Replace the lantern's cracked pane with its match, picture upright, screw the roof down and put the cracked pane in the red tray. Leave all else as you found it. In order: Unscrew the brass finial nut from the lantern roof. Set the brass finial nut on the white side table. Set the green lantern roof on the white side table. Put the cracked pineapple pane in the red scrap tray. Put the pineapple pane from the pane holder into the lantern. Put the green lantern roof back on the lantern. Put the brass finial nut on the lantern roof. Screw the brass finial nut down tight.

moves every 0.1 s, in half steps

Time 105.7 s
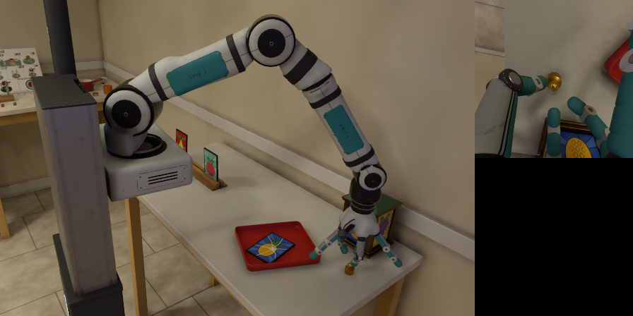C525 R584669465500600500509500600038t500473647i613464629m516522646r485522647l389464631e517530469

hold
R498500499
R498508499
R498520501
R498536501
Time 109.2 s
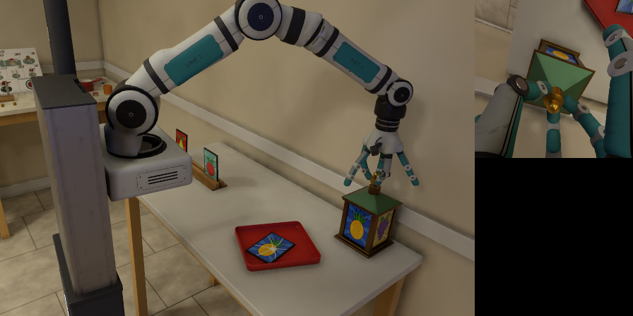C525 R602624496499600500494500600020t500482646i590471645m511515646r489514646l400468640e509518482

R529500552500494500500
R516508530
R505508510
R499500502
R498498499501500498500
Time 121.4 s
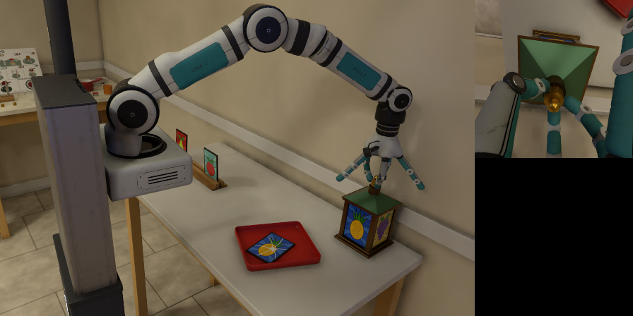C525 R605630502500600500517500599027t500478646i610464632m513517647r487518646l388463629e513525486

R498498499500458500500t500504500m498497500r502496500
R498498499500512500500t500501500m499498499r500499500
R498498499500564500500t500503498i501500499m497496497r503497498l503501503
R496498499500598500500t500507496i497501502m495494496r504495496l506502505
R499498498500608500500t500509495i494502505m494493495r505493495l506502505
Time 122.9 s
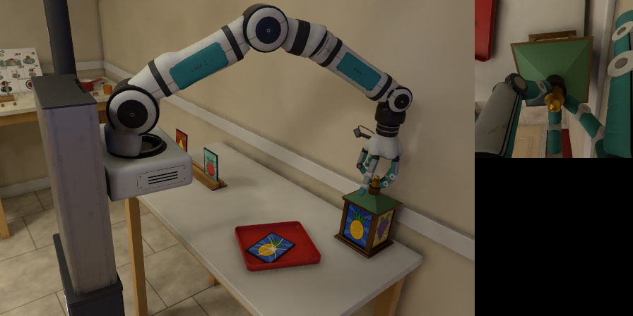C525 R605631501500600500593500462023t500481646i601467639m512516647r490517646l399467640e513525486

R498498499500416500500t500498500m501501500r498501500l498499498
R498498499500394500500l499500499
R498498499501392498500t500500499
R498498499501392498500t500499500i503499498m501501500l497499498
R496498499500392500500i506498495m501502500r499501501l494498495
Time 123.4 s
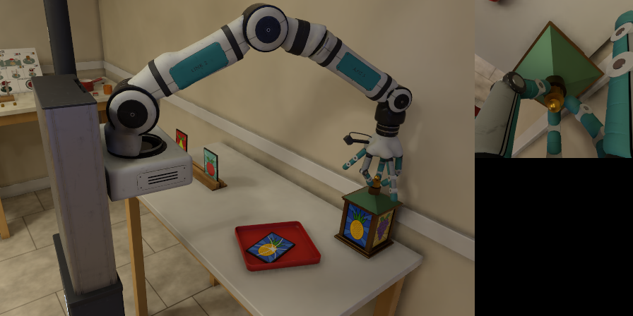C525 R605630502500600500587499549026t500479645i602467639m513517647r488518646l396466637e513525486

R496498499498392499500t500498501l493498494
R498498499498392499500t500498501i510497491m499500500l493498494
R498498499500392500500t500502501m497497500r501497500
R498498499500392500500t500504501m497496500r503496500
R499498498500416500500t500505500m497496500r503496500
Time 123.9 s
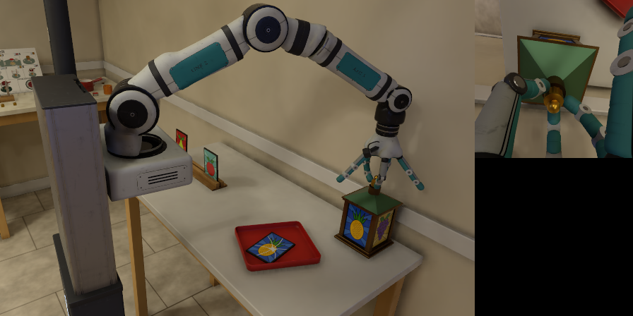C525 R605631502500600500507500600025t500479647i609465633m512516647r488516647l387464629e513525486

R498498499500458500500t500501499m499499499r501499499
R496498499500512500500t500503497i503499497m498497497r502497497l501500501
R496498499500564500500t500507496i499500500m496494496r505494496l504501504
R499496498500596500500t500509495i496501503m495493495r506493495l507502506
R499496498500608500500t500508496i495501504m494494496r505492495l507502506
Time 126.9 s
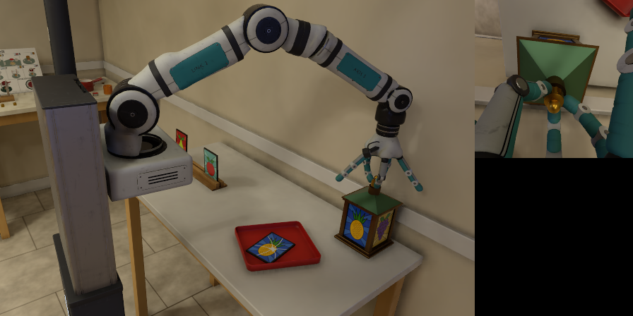C525 R605631502500600500519500598021t500482646i611464631m511515646r489515647l390464632e513525486

R496496499500610500500t500509495i494502505m495495496r505492495l506502505
R498496499500608500500i494502505l506502505
R498498499500608500500i494502504
R498496499500608500500i494502504
R498496499500608500500t500506497i498501502m496497498r504495497
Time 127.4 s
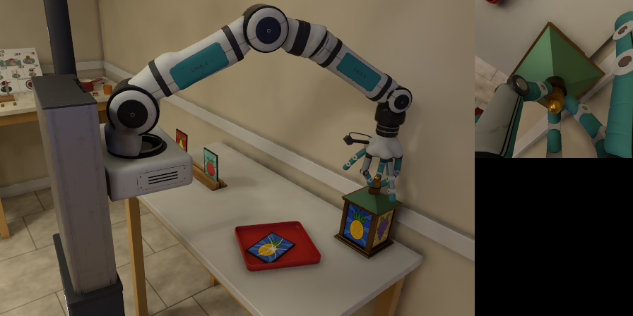C525 R605631502500600500596500529020t500483646i600468640m512515645r490515646l399467639e513525486

R498496499500608500500t500502499i502499499m499499499r501498499l499500499
R498496499501602498500t500499500i503499498m500501500r499500500
R499496498501564498500r499500500
R499498498500524500500m500501500r499501500
Rt500500499m501501500
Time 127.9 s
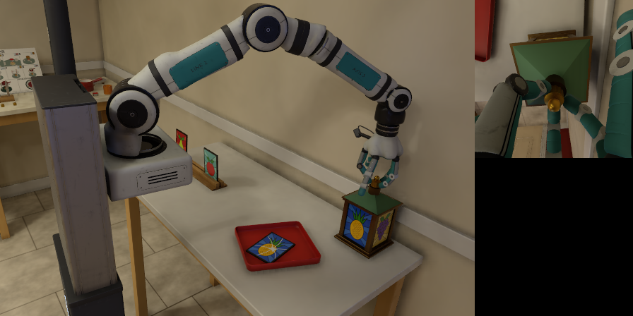C525 R605631501500600500592500461024t500480646i602467638m512516646r489516646l399467639e513525486

Rt500499500m502502500r499502500
R498498499500492500500t500498500m501501500
R496498499500456500500l500500501
R496498499500416500500i501500499m499499500r499501500l499500500
R498498499500396500500t500499500i505498496m500501500r499501500l495498496
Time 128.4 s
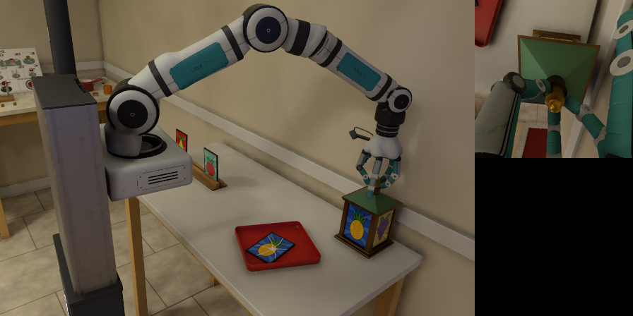C525 R605631501500600500598500482027t500479646i602467638m513517646r488518646l398467638e513525486

R498498499500392500500t500499500i508497494l494498495
R498498499500392500500t500498500i508497493m501501500l492497493
R498496499500392500500m501501501l493498494
R498496499500392500500t500499501i504499496
R498498499500392500500t500499501m500501501l497499497
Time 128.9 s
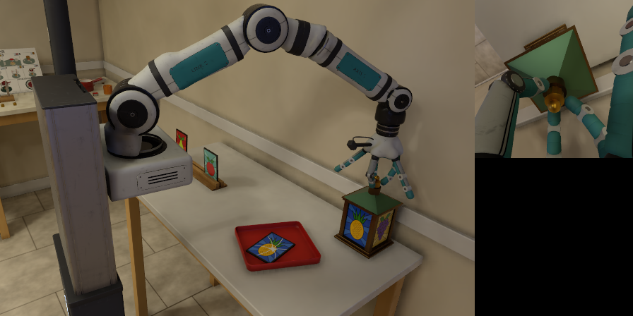C525 R605631501500600500569500572030t500477646i609464632m514519646r487519646l389464631e513525486

R498498499501392498500t500503500m498498500r502497500
R498498499501392498500t500505500i503499497m497496500r502496500
R496498499500414500500t500505500m497496500r503496500
R496498499500456500500m498498500r501498500
R498498499500512500500t500503498i502499498m498497498r502497498l499500499
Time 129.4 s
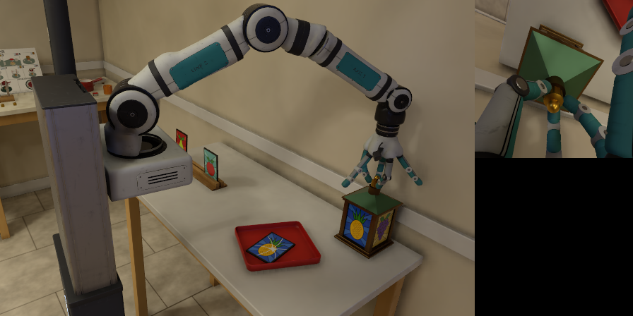C525 R605631502500600500489500599023t500481647i610464632m512516647r488516647l389464631e513525486

R498498499500566500500t500507496i499500500m496495496r504494496l501500501
R498498499500598500500t500510494i496501503m495493495r506492495l504501504
R498498499500608500500i495502504l506502505
R498496499500608500500i496501503l507502505
R496496499500608500500i498501501r504492496l506502505
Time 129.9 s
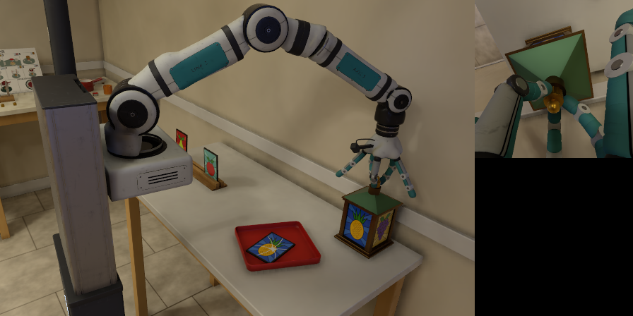C525 R605631502500600500563500578020t500482645i601467639m511514646r490515646l396466637e513525486

R496496499500608500500i499500500l506502504
R498496499500608500500l506502504
R498496499500608500500t500506497i502499499m496496498r503494497l502501501
R496496499500608500500t500502499m499499499r501498499l498499499
R496498499502602501500t500499500i502499498m500501500r500501500l496499497
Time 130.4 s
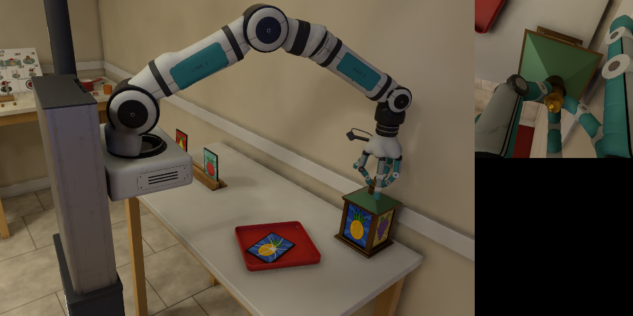C525 R605631502500600500599500490021t500482646i598468641m511515646r490516646l401468640e513525486

R496498499502564499500
R499498498500518500500t500499500i499500501m500500499r499500500
R498498499500460500500t500499500i501500500m501501500r499500500
R498498499500416500500t500498500i501500499m501502500r498501500l498499498
R498498499500396500500l498499498
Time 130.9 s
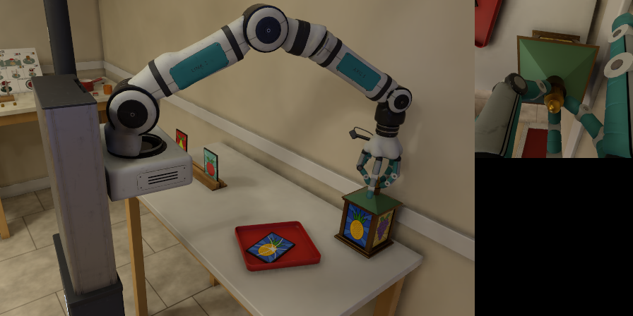C525 R605631502500600500600500492025t500480646i599467641m513517646r489517647l403468642e513525486

R498498499500392500500i501500499m501501500r499502500l498499498
R498498499500390500500t500499500i506498496r499501500l489497492
R498498499501390498500t500498501i512496491r499501500l489497492
R498498499501392498500i509497493m500501501l485495488
R497498497498392499500i511497491r500499500l490497492
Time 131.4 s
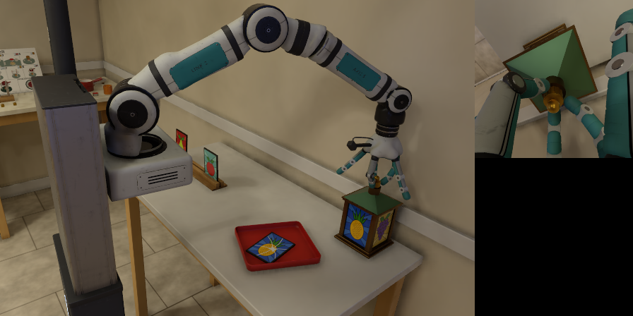C525 R605631502500600501561499579029t500477647i602466638m513518646r487519647l396466637e513525486

R497498497498392499500t500503500i510497491m498498500r502496500l491497492
R498498499500392500500t500505500m497496500
R498498499500416500500t500505500m497496500r503496500
R498498499500458500500t500502499m499498499r501498499
R498498499500512500500t500505497i503499497m498496497r504495497l499499499
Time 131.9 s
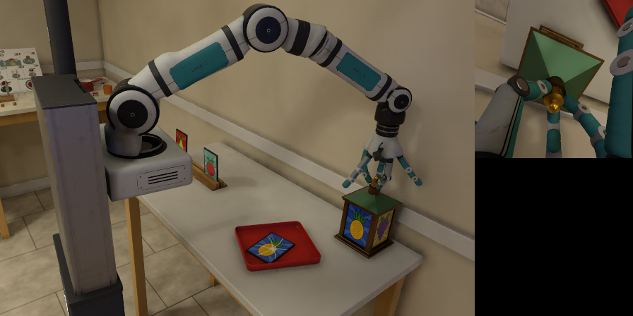C525 R605631502500600500489500599023t500481647i608465634m511516647r488516647l390464632e513525486

R496498499500566500500t500509495i499500500m496494496r506493495l502501502
R496496499500598500500t500510495i497501503m495494496r506492495l505502504
R498496499500608500500i496501503m494494496r506492495l507502506
R498496499500608500500i497501502l506502505
R498496499500608500500i497501502l506502505
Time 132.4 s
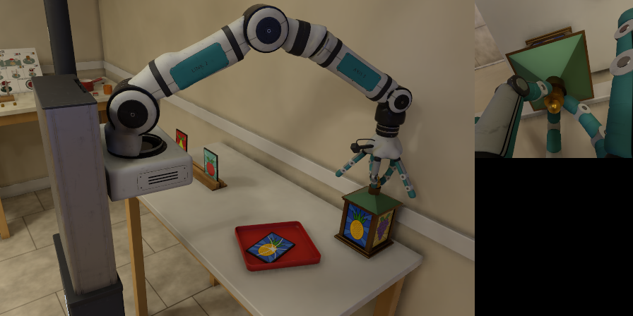C525 R605631502500600500563500578020t500482646i603467638m511515646r489515646l396466637e513525486

R498496499501608498500i495502503l504501503
R498496499501608498500i494502504
R498496499500608500500t500506497i497501502m496496498r504494497
R498498499502608501500t500502499i502499499m499499499r501498499l499500500
R498496499502602501500t500499500i504499497m500501500r500501500
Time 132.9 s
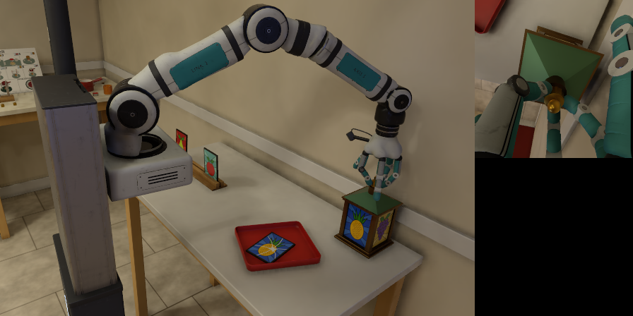C525 R605631502500600500600500500021t500482646i597468641m511515646r489515646l400467640e513525486

R496496499500564500500i503499498r500501500
R498498499500516500500t500499500m500501500r499501500
R498500499500460500500m500501500
R498500499500416500500t500498500m502502500r498502500
R498498499501396498500
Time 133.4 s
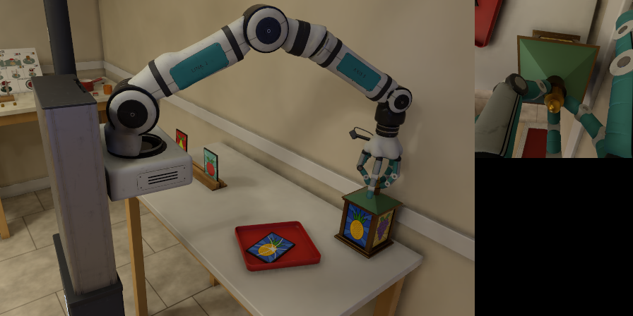C525 R605631502500600500600500492025t500480646i601467639m512517646r488517647l400468640e513525486

R496498499501392498500t500498500i503499498m501501500l495498496
R497498497500392500500t500498500i507498494m500501500
R498498499498392499500i507498494l490497492
R498498499498392499500i507498494m500501500
R498498499500392500500r500499500l490497492
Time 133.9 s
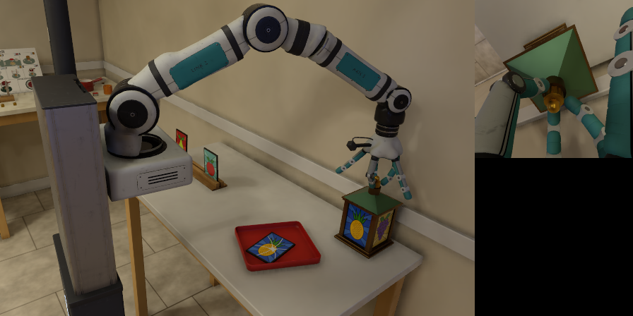C525 R605631502501600500562500579030t500477646i606466635m513518646r487518647l393465634e513525486

R496498499500392500500t500504500i506498494m498497500r503496500
R498498499500392500500
R498496499500414500500t500505500i502499498m497496500r503496500
R498498499500458500500t500501500m499499500r502498499
R498498499500512500500t500504497i502499498m498497498r503496497l500500499
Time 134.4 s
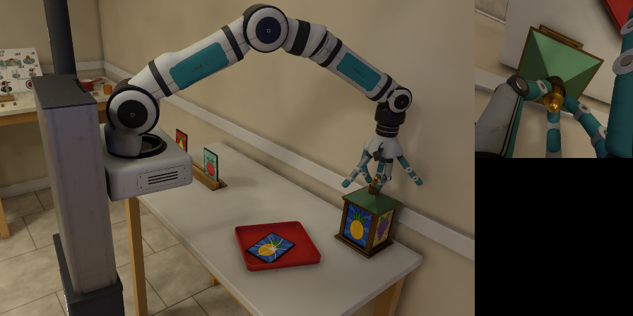C525 R605631502500600500489500599022t500481647i610464632m511516647r489515647l389464631e513525486

R496498499500566500500t500508495i498501502m496494496r506493495l503501503
R496498499500598500500t500510495i494502505m495493496r506492495l506502505
R499496498500608500500i493502506l506502505
R498496499500608500500i493502505r505491495l506502504
R496498499500608500500i494502504l506502504
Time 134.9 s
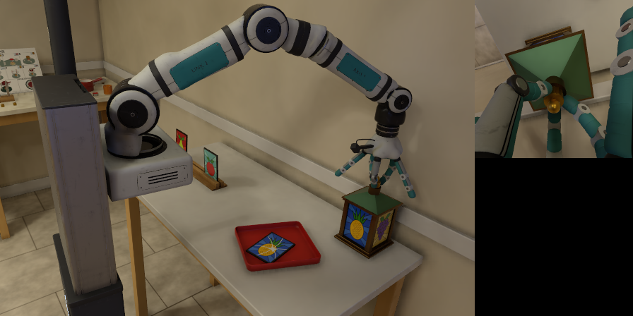C525 R605631502500600500563500577020t500482646i604466637m511515646r490515646l396467637e513525486

R496498499500608500500i496502503l505501503
R496496499500608500500i494502504l507502504
R496498499500608500500t500506497i496501502m497496497r503494497l504501503
R496498499500608500500t500502499i500500499m499499499r501498499l499500499
R496498499500602500500t500499500i504499497m500501500r499500500l496499497
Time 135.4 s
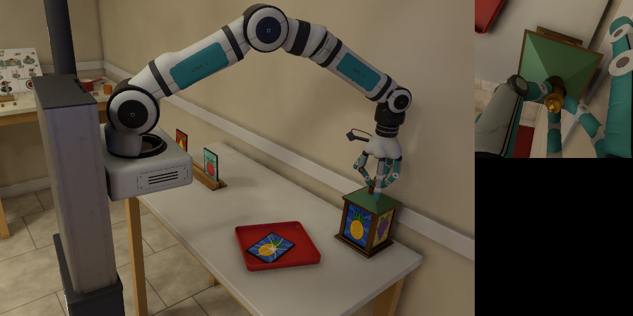C525 R605631502500600500599500490021t500482646i597469641m511515646r490516647l403468642e513525486

R498498499500564500500r499500500
R498498499500524500500t500499500i502499499m500501500r499500500
Rt500499500r499500500
Rt500497500m502502500r498502500
Rr498502499
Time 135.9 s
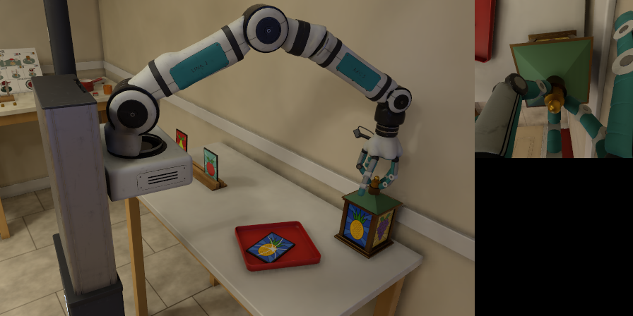C525 R605631502500600500592500462025t500480646i601467639m512517646r488517647l400468639e513525486

R498498499501492498500t500499500i501500500m501501500l499500500
R498498499501456498500t500499500i506498495l494498496
R499496498500416500500i508497493m500501500l491497493
R499496498499396502500t500498500i507498494l491497493
R498498499500392500500i509497492l494498494
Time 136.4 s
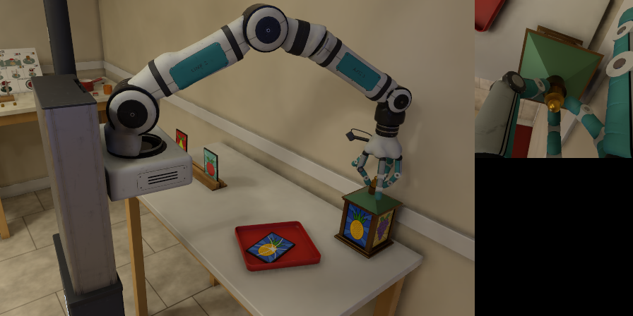C525 R605631502500600500600500502029t500478646i604466637m513518646r487519646l393465634e513525486

R498498499500392500500i507498494l496499497
R498496499500392500500i506498494m501500500
R498498499500392500500i504499497l497499497
R498498499500392500500t500499500
R499498498500392500500t500503500m498497500r501497500l498499498
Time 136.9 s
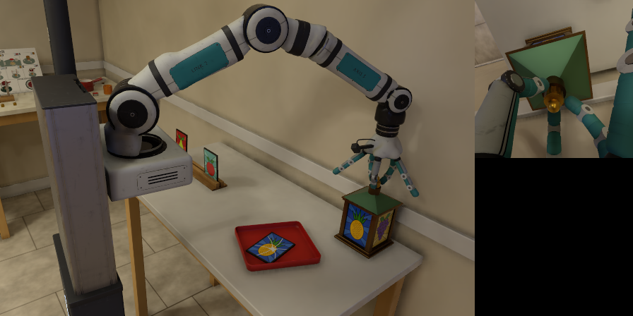C525 R605631502500600500545500589031t500476646i612464630m514519646r487519646l389464631e513525486

R499498498500392500500m497497500r502497500
R498498499501416498500t500504500m497497500r502497500
R498498499501458498500t500504500m497497500r503497500
R496496499500512500500m498497500r502497500
R496498499500566500500t500501499i499500501m499498499r501499499
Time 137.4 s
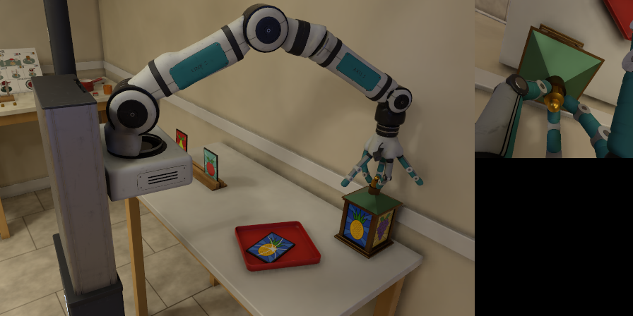C525 R605631502500600500494500600022t500481646i613463629m511516647r489516647l388464630e513525486

R498498499500598500500t500504497i496501504m497495497r503496497l501500501
R499498498500608500500t500508495i494502505m494493495r505492495l505501504
R499498498500608500500t500509495i494502505l508502506
R499498498500608500500t500508496i494502505m494494495l506502505
R497496497500608500500i494502505l506502505
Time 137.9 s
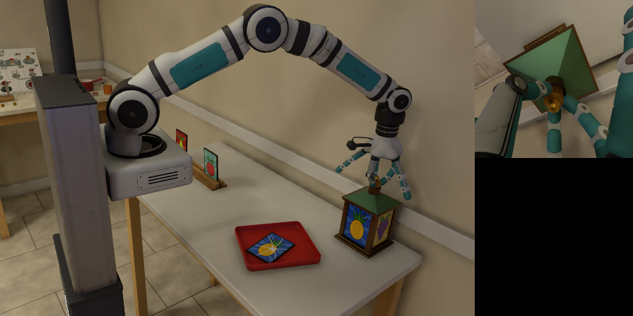C525 R605631502500600500577500563020t500482645i606466635m511514646r490515646l395465636e513525486

R496496499500608500500i494502505m494494496l506502504
R498496499500608500500t500505497i497501502m496495497r502495497l504501503
R499496498502608501500t500501499i502499498m499498499r501498499l498499498
R497496497502600501500t500499500i504499497m501500500r500501500l495499497
R496496499500564500500m500501500l496499497
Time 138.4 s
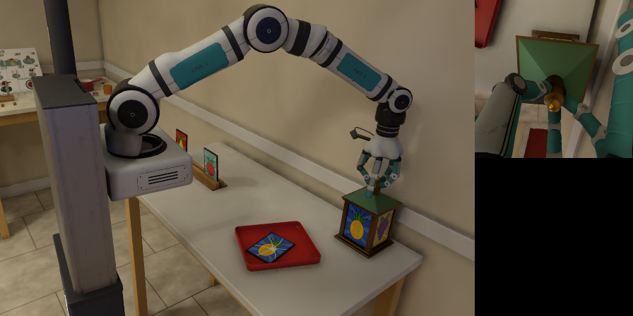C525 R605631501500600500596500472022t500481645i604466637m512514646r490516646l397466637e513525486

R498498499500518500500t500499500m500501500r499501500
R498498499500460500500
R498498499500416500500t500499500m500501500r498501500
R498498499501396498500r499501500
R498498499501392498500m500501499
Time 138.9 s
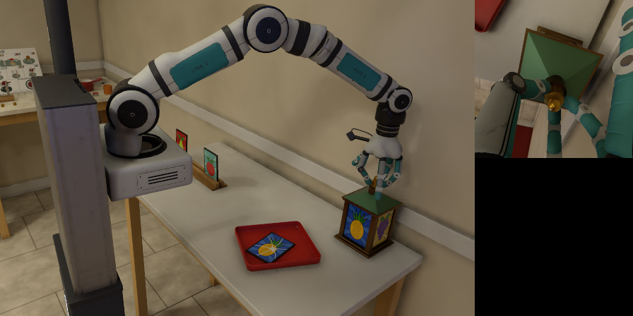C525 R605631501500600500600500501025t500479645i605466636m512516646r489517646l395466636e513525486

R498498499500392500500i502499498m501502500r499501500l498499498
R498498499498392499500t500499500i505498496r498501500l495499496
R498498499498392499500t500498501i506498495l494498495
R496498499500390500500t500498501i506498495l494498495
R496498499500392500500t500502501m498498500r502497500
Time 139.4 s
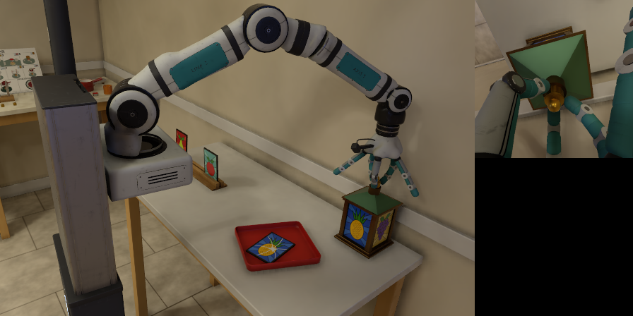C525 R605631502500600500545500590029t500478646i611464631m513518646r487518646l389464631e513525486

R499498498500392500500t500504500m497497500
R498496499500416500500t500505500m497496500
R498498499500458500500t500501500m500499500r500501500
R498498499500512500500t500503498i500500499m499498498r502498498l501500501
R498498499500564500500t500507496i497501502m497495497r504495497l504501503
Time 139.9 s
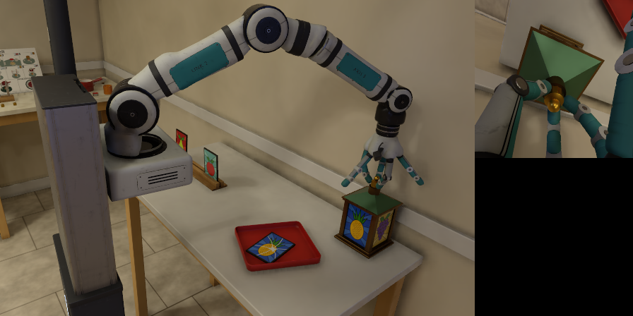C525 R605631502500600500494500600023t500481646i611464630m512516647r488516646l387463629e513525486

R498498499500598500500t500509495i494502505m494493495r505493496l507502506
R498498499500608500500i494502505l506502505
R498498499500608500500t500508496i496501503r504493497l506502505
R499496498501608498500i498501502l506502505
R499496498501608498500i499500501l506502504
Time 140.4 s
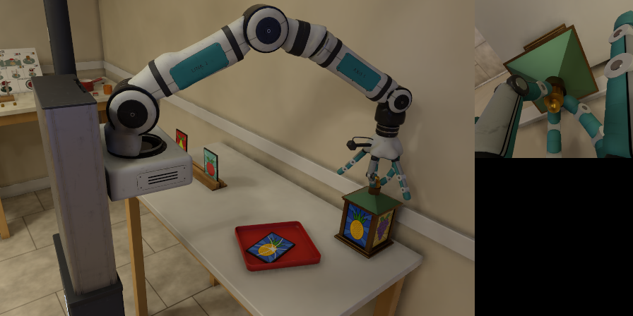C525 R605631502500600500577500564020t500482645i600467640m512514646r490515646l396466637e513525486

R499496498500608500500l506502504
R499498498500608500500t500506497m495496498r503496498l502501502
R499498498500608500500t500502499m499499499r501499499l498499499
R499496498502602501500t500499500m500501500r499500500l496499498
R499498498502566501500m500501500r499501500
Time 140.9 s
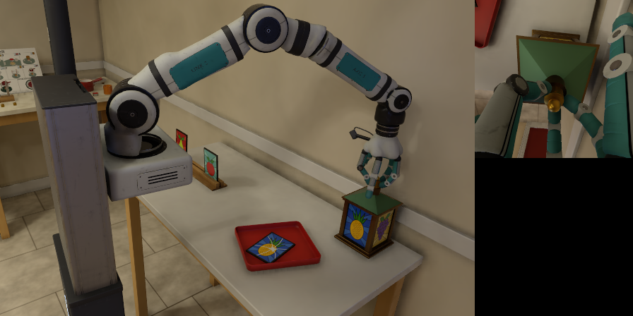C525 R605631502500600500596500472022t500481646i599468640m513515646r490516646l398466638e513525486

R498498499500518500500t500499500m500501500
R498498499500460500500m501501500r499501500
R498498499500414500500t500499500m501501500r499502500
R498498499500394500500t500499499
R498498499501392498500
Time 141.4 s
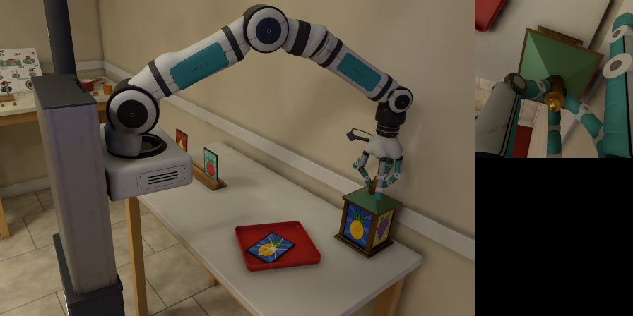C525 R605631501500600500600500502025t500479646i599468640m513516646r488517646l399467639e513525486

R498498499501392498500t500499500i506498495m500501500r499501500l496499497
R496498499500392500500t500498501i505499496m500502500
R496498499498392499500i510497492r499501501l491497492
R498498499498392499500i512496490r499501501
R498498499500392500500t500503501m498497501r501498501l492497493
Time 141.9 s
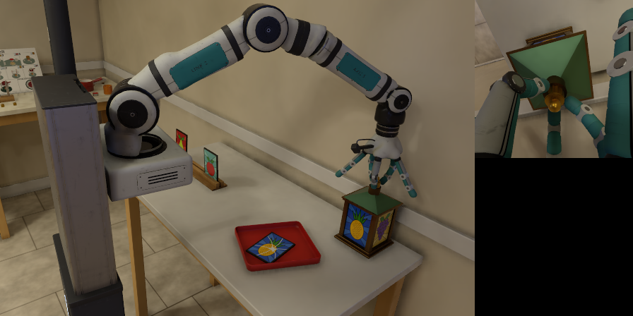C525 R605631501500600500545500589029t500477646i606465635m513518646r487519646l394466635e513525486

R498498499500392500500t500504500r502496500
R498498499500416500500t500505500i503499497m497496500r503495500
R498498499500458500500t500503499i501500499m498498499r502497499
R496498499500512500500t500505497i499500501m497496497r503496497l501501501
R497498497500564500500t500509495i496501503m495493495r505493495l505502504
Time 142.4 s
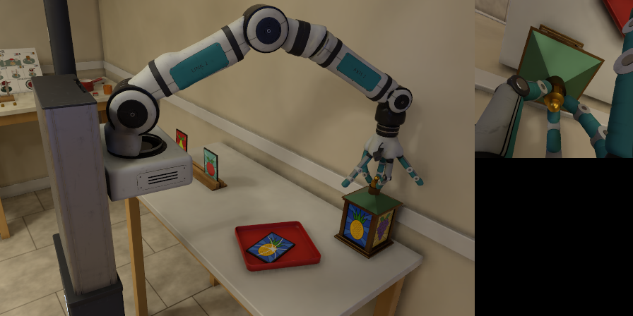C525 R605631502500600500494500600022t500482646i611464631m511515647r489515647l388463630e513525486

R499498498500598500500t500510495i494502505m495492495r506492495l507502506
R498496499500608500500i494502505l506502505
R498496499500608500500i494502505l506502505
R498496499500608500500i494502505l506502505
R498496499500608500500i495502504l506502504
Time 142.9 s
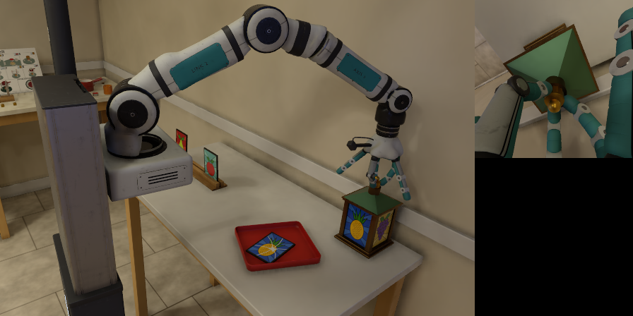C525 R605631501500600500577500564020t500483646i602466638m511515646r490515646l397467638e513525486

R498496499500608500500
R498496499501608498500t500507496i499500500m496495497r503495497l501500500
R498498499501608498500t500502499i501499499m499499499r501498499l497499498
R498496499500602500500t500499500i502499498m500501500r500501500l498499499
R498498499500564500500r500501500
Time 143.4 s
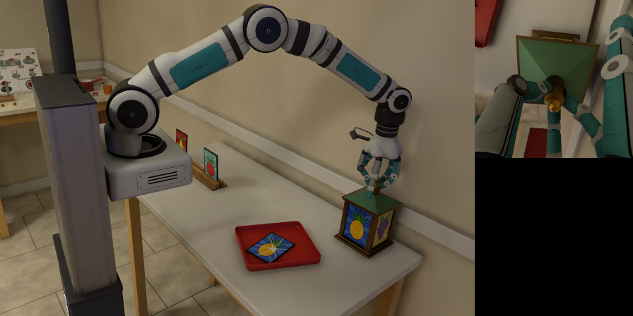C525 R605631501500600500596500472022t500481646i598468641m512515646r489516646l399467639e513525486

R498498499500524500500m500501500r499501500l499500500
Rt500500499m501501500
Rt500498500m502502500r498502500
Rt500497500
R499498498500492500500t500498500
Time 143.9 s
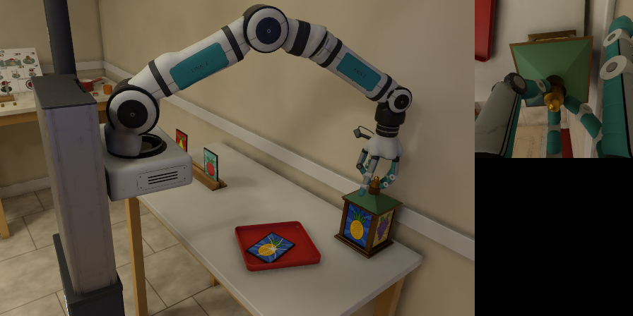C525 R605631502500600500592500462026t500479646i597468642m513517646r488517646l399467640e513525486

R499498498500456500500i504499497r499501500l495498496
R496498499500416500500t500499500i510497493m500501500l492498494
R496498499500396500500l494498495
R498498499500392500500i514496489m500501500
R498498499500392500500i509498493r499500500l495498495
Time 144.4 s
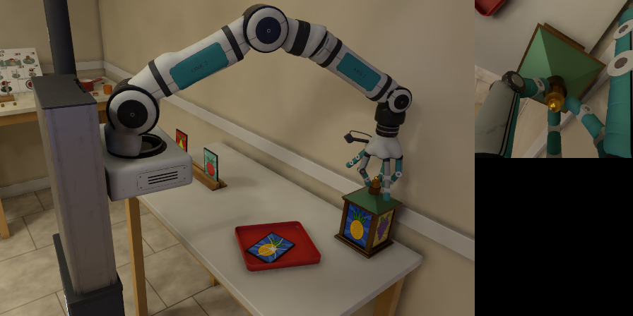C525 R605631501500600500595500531030t500477646i606465635m514518646r487519646l394466635e513525486

R498498499500392500500i507498494l493498494
R498498499500392500500
R498498499500392500500l497499497
R496498499500392500500t500503500m498497500r502497500
R496498499500392500500t500504500m497496500r503497500
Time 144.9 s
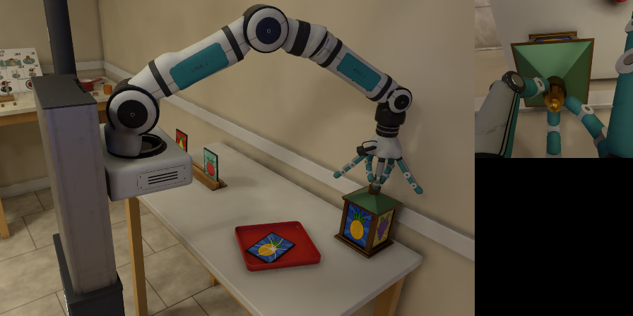C525 R605631501500600500526500597029t500477646i612464630m513518647r487518646l389464631e513525486

R499498498500416500500t500504500r503496500
R499498498500458500500r501498500
R498498499500512500500t500502498m498498498r502498498l497499497
R498498499500566500500t500506497i498501502m496495497r504496497l500500499
R498498499501598498500t500509495i494502505m494492495r505493495l503501503
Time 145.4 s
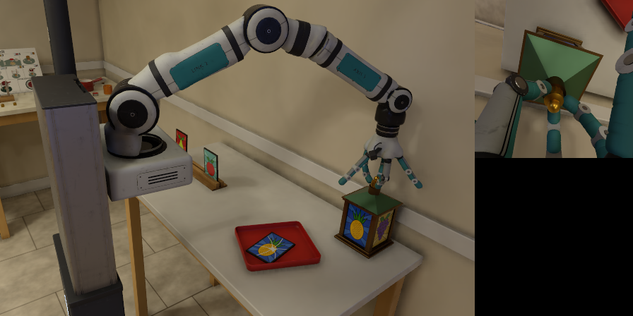C525 R605631502500600500509500600022t500482645i612464630m512515646r489516646l391465633e513526486

R499498498501608498500i492502507m494493496l505502504
R499496498500608500500r504492496l505501504
R499496498500608500500i494502505l504501503
R499496498500608500500i495502504l505501503
R499496498500608500500l503501502
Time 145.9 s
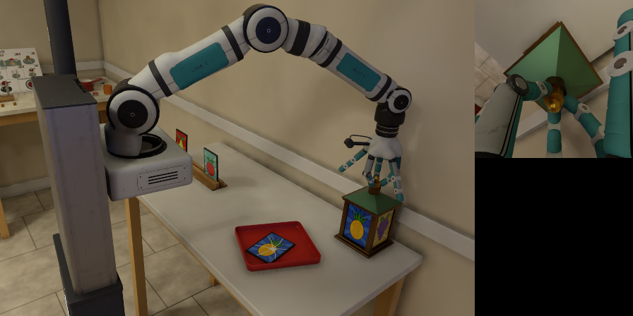C525 R605631502500600500588500547020t500482645i602467638m512515646r490515646l399467639e513525486

R499498498502608501500t500506498m495495497r502495498l501500500
R499498498500608500500t500502499i501499499m499499499r501499499l498499499
R497496497500602500500t500500499i502499498m500501500r500501500l497499498
R498498499500564500500t500500499m500501500r499501500
R498498499501518498500t500499500m500501500
